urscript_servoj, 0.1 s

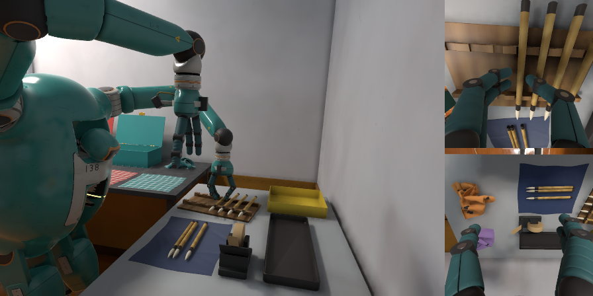R joints 121 63 -95 98 116 -85 -34, 463 -164 292, 0 0 -100, 0 100 0, 126, tips 0 -75 146, 12 74 147, -12 74 147. L joints 97 66 -108 95 -81 57 32, 484 286 44, 1 0 -100, 98 -22 1, 22, tips 0 20 146, 12 -19 146, -12 -19 147. Torso joints 476. Base. Camera 640 -789 420, -15 98 -17, 99 15 5
servoj([2.1149, 1.0924, -1.6524, 1.7030, 2.0249, -1.4766, -0.5931]) # right
rq_move(0) # right
set_thumb([0.000, -0.075, 0.146]) # right
set_index([0.012, 0.074, 0.147]) # right
set_middle([-0.012, 0.074, 0.147]) # right
servoj([1.6941, 1.1463, -1.8890, 1.6543, -1.4130, 1.0011, 0.5572]) # left
rq_move(210) # left
set_thumb([0.000, 0.020, 0.146]) # left
set_index([0.012, -0.019, 0.146]) # left
set_middle([-0.012, -0.019, 0.147]) # left
set_torso([0.476])
set_base([0.000, 0.000, 0.0000])

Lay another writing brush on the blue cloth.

servoj([1.6755, 1.1330, -1.8910, 1.6411, -1.4231, 0.9853, 0.5599]) # left
set_middle([-0.012, -0.020, 0.147]) # left
